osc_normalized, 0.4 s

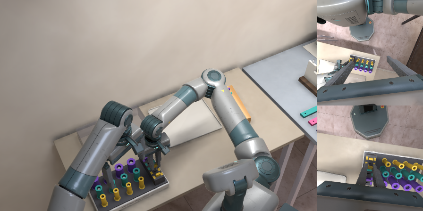R 481 -108 133, 0 0 -100, 37 93 0, 19. L 369 133 488, 0 0 -100, 0 100 0, 128. Base. Camera -198 573 1550, 46 -49 -74, -76 -65 -4

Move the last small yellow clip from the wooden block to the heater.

[-0.004, -0.002, -0.062, 0.000, 0.000, 0.000, 1.00, 0.000, 0.000, 0.000, 0.000, 0.000, 0.000, -1.00, 0.000, 0.000, 0.000]
